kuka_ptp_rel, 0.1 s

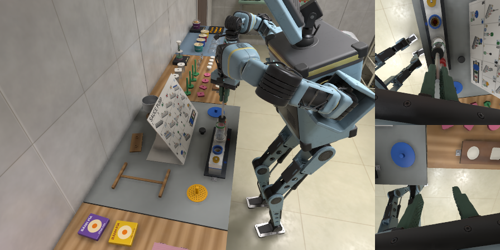R joints 106 98 -68 141 -74 102 49, 256 -398 283, 0 -1 -100, -8 -100 1, 54. L joints 137 21 -101 107 116 -82 -49, 394 42 319, 0 0 -100, 75 -66 0, 9. Torso joints 467. Base. Camera 630 904 916, -7 -76 -64, -99 11 -3

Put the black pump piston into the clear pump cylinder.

L: PTP_REL {A1 -0.43, A2 -0.08, A3 -0.25, A4 0.02, A5 -0.48, A6 0.32, A7 0.05}
L: GRIP(0.0)
